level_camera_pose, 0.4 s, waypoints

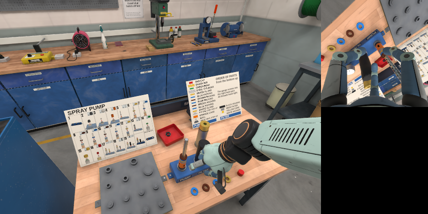R 149 500 279, -29 92 25, -68 -38 63, 46, tips 0 -31 147, 27 16 147, -27 16 147. Base. Camera 670, 0 62 78, 100 0 0
R537625320471592525432462563046t500500500i500500500m500500500 B500500500

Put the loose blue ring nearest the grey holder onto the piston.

R538634315486598513444481581046 B501500500
